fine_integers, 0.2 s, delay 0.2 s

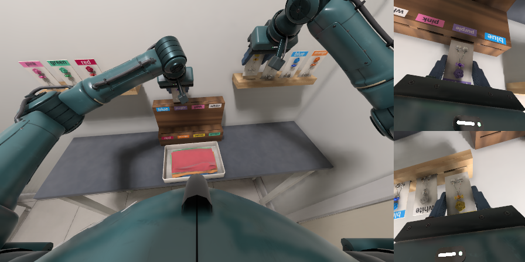R 589 -194 372, 65 7 -75, -10 99 0, 55. L 579 74 267, 61 6 -79, -11 99 -1, 55. Base. Head 0 48. Camera 108 0 543, 67 0 -74, 0 -100 0
58855,-19440,37212,-1193,24224,509,5457,57912,7391,26730,-1401,24762,318,5456,0,0,0,4,8359

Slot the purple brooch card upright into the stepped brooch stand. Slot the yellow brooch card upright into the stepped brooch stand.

58850,-19443,37218,-1193,24220,502,5185,57951,7273,26244,-1399,24758,308,5178,2,-21,-1,-6,8333
